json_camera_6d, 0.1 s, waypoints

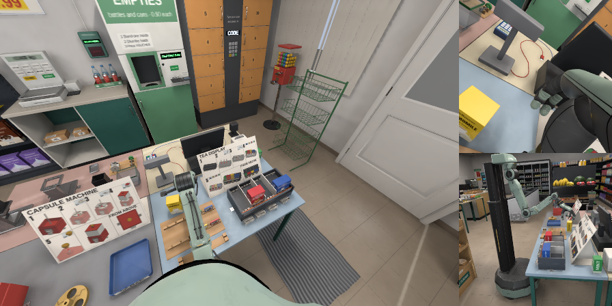R -225 204 841, 1 73 68, -29 -65 70, 74, tips 19 9 149, 31 103 150, 8 103 150, -13 48 80. Base. Head -21 43. Camera 896, 0 -73 -68
{"arm": {"position": [-0.225, 0.204, 0.841], "rotation": [-0.958, 0.204, -0.201, -0.286, -0.653, 0.702], "gripper": 0.074, "thumb": [0.019, 0.009, 0.149], "index": [0.031, 0.103, 0.150], "middle": [0.008, 0.103, 0.150], "ring": [-0.013, 0.048, 0.080]}, "base": [0.000, 0.000, 0.000], "head": [-0.361, 0.752]}

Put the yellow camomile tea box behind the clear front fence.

{"arm": {"position": [-0.300, 0.230, 0.846], "rotation": [-0.964, 0.183, -0.192, -0.265, -0.657, 0.705], "gripper": 0.074, "thumb": [0.019, 0.010, 0.149], "index": [0.030, 0.102, 0.150], "middle": [0.008, 0.102, 0.150], "ring": [-0.013, 0.049, 0.079]}, "base": [0.000, 0.000, 0.000], "head": [-0.350, 0.752]}
